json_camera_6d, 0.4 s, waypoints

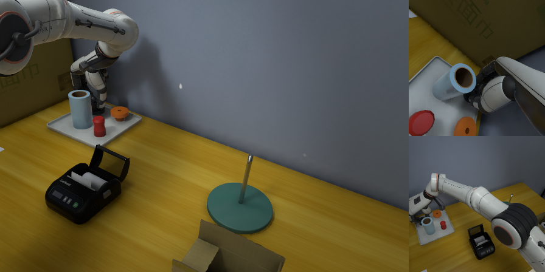R -346 -109 983, -2 75 66, -85 -36 39, 22, tips 22 47 175, 34 90 178, 8 90 178, -14 57 87, -30 57 78. Camera 1262, 10 -84 -54
{"arm": {"position": [-0.346, -0.109, 0.983], "rotation": [-0.527, 0.557, -0.642, -0.850, -0.359, 0.386], "gripper": 0.022, "thumb": [0.022, 0.047, 0.175], "index": [0.034, 0.090, 0.178], "middle": [0.008, 0.090, 0.178], "ring": [-0.014, 0.057, 0.087], "little": [-0.030, 0.057, 0.078]}}

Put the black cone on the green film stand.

{"arm": {"position": [-0.344, -0.119, 0.976], "rotation": [-0.527, 0.556, -0.643, -0.850, -0.358, 0.387], "gripper": 0.007, "thumb": [0.024, 0.072, 0.167], "index": [0.032, 0.076, 0.173], "middle": [0.008, 0.076, 0.172], "ring": [-0.014, 0.058, 0.082], "little": [-0.030, 0.058, 0.074]}}
